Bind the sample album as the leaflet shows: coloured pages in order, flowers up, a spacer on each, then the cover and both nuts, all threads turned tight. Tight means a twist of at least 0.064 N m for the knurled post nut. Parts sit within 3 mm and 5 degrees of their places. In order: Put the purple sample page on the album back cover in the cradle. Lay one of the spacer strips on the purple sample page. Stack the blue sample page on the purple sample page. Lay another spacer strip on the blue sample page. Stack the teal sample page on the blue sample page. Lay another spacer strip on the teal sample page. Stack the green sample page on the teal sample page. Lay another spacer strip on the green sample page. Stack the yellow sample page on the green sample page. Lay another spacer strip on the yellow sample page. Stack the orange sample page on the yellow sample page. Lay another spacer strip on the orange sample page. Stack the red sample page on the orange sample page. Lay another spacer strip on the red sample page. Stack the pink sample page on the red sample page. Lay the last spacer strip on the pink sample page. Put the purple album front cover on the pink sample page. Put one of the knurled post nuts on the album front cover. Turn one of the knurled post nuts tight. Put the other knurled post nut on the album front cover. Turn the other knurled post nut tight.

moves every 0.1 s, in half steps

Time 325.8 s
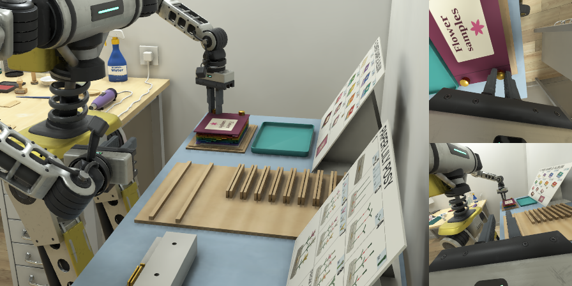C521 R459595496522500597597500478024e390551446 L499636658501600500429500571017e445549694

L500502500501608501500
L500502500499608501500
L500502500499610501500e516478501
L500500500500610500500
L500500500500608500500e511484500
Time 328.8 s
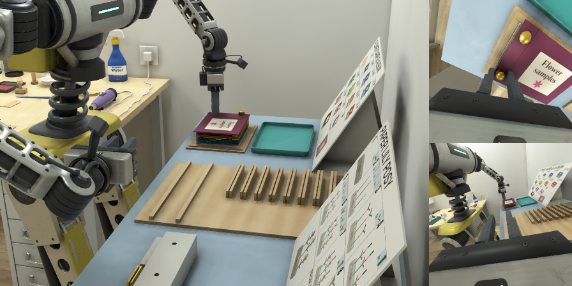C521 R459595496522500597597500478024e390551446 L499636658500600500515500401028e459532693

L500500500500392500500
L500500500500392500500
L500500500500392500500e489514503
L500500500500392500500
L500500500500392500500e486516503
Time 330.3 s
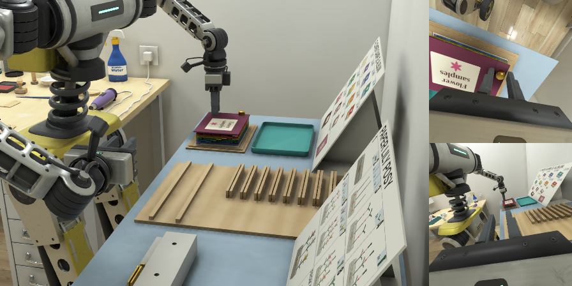C521 R459595496522500597597500478024e390551446 L499636658500600500499500600028e449544694

L500500500500392500500e484522499
L500500500500392500500
L499500499500392500500e483526497
L500500500500392500500
L500500500501392499500e480526497
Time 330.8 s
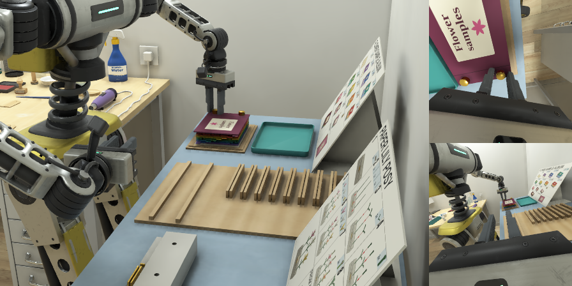C521 R459595496522500597597500478024e390551446 L499636658500600500416500554028e445550694

L500500500501392499500
L500500500500392500500e483530494
L500500500500392500500
L500500500500416500500e483526494
L500500500500458500500
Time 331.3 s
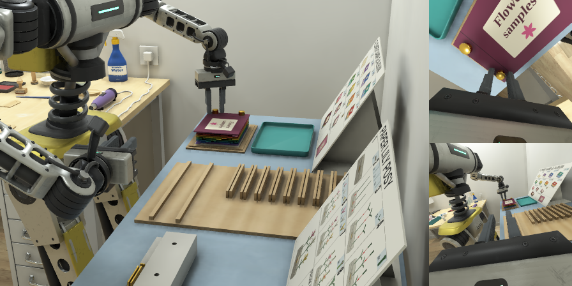C521 R459595496522500597597500478024e390551446 L499636658500600500404500470028e440557692

hold
hold
hold
L500500500500500500472
hold
hold
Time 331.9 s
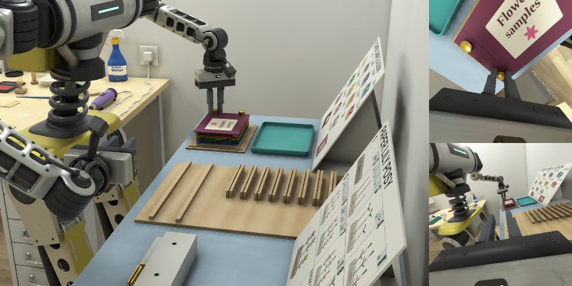C521 R459595496522500597597500478024e390550446 L499636658500600500405500469017e440558692

hold
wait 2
L500500500500524500500
L500500500500566500500
L500500500500598500500e516470507
L500500500500608500500e516476504
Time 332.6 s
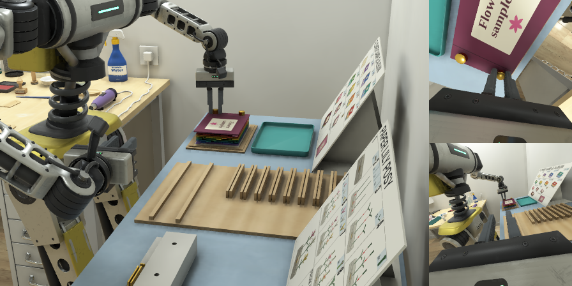C521 R459595496522500597597500478024e390551446 L499636658500600500400500510017e442554693

L500500500500608500500
L500500500500608500500e516472504
L500500500500608500500
L500500500500608500500e516480501
L500500500501608501500
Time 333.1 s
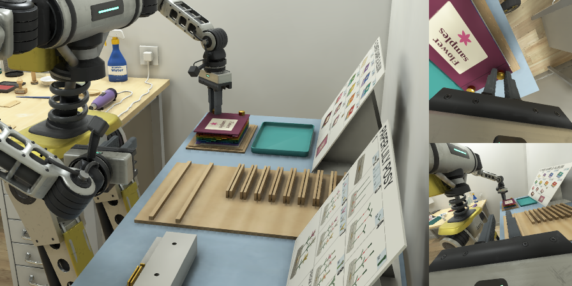C521 R459595496522500597597500478024e390551446 L499636658500600500454500589017e446547694

L500500500501608501500e516482501
L500500500499608501500
L500500500499608501500e514482500
L500500500500610500500
L500500500500610500500e516482499
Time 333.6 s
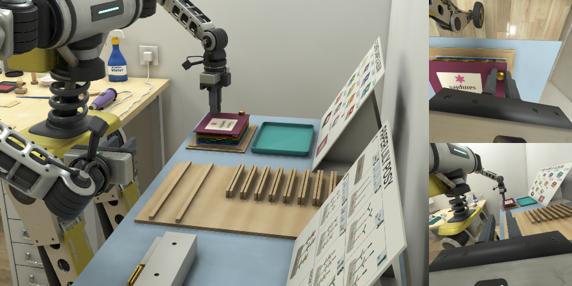C521 R459595496522500597597500478024e390551446 L499636658500600500550500586017e450542694

L500500500500608500500
L500500500500608500500e510490499
L500500500500608500500
L500500500501608501500
L500500500501610501500e513488499
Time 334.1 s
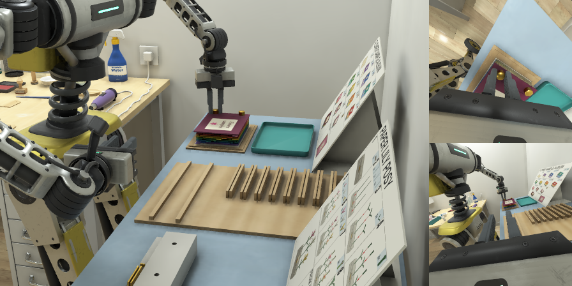C521 R459595496522500597597500478024e390550446 L499636658500600500600500505018e454537694

L501500499500610500500
L500500500500610500500
L500500500499610501500e514486497
L500500500500610503500
L500500500500610500500e507492499
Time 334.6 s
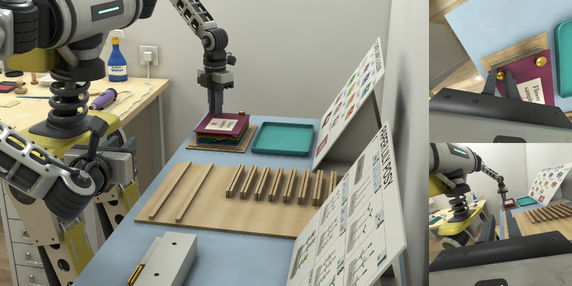C521 R459595496522500597597500478024e390551446 L499636658500600500558500419018e457534693

L500500500500610500500
L500500500500610500500
L500500500500586500500
L500500500500544500500
hold
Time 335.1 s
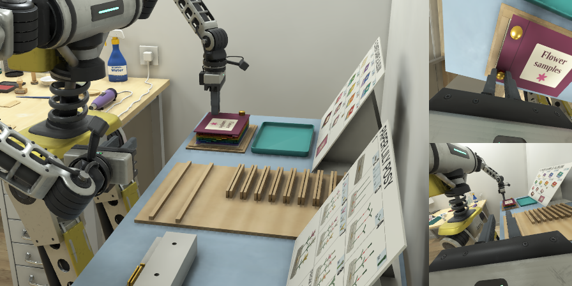C521 R459595496522500597597500478024e390551446 L499636658500600500483500401017e460531693

hold
L500500500500538500500e500502500
L500500500500570500500
L500500500500556500500
hold
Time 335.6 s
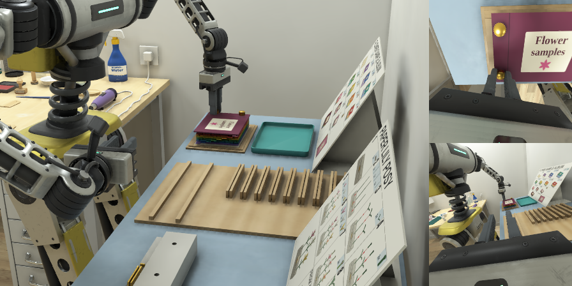C521 R459595496522500597597500478024e390550446 L499636658500600500452500412017e460531693

hold
hold
L500500500500500500533
hold
hold
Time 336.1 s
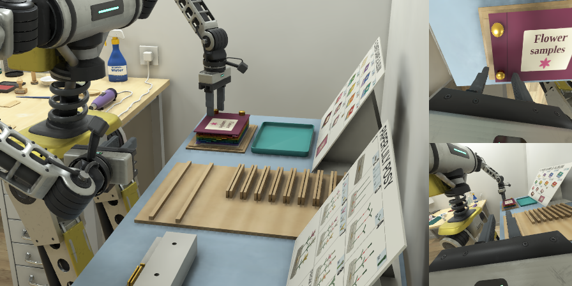C521 R459595496522500597597500478024e390550446 L499636658500600500450500413050e460531693

hold
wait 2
L500496500
L500488500
L500476500
L500460500
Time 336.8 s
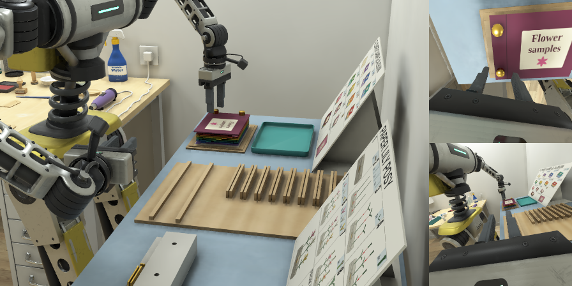C521 R459595496522500597597500478024e390550446 L499632658500600500451500413050e459529692

L510444499e465484498
L525430494e470492498
L541426490
L548428489
L548436489
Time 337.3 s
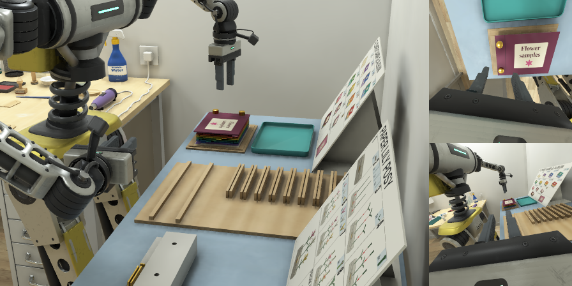C521 R459595496522500597597500478024e390551446 L508614656500600500450500413050e453527692

L541446490
L530462493
L518476496e510516501
L511486497e501516504
hold
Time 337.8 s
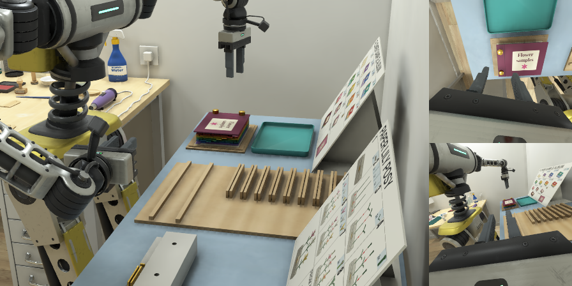C521 R459595496522500597597500478024e390551446 L514606655500600500450500413050e456530693

hold
hold
hold
hold
hold
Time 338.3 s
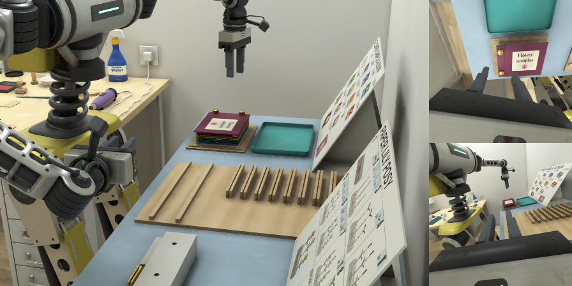C521 R459595496522500597597500478024e390551446 L514606655500600500450500413050e456530693

hold
hold
hold
hold
hold
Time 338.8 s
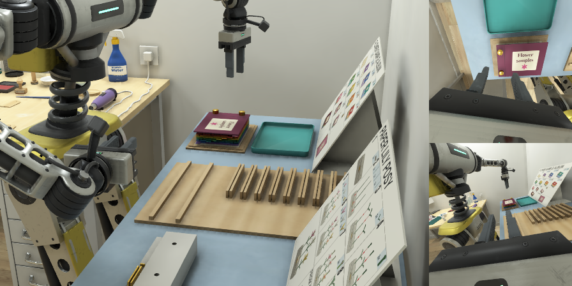C521 R459595496522500597597500478024e390551446 L514606655500600500450500413050e456530693

done
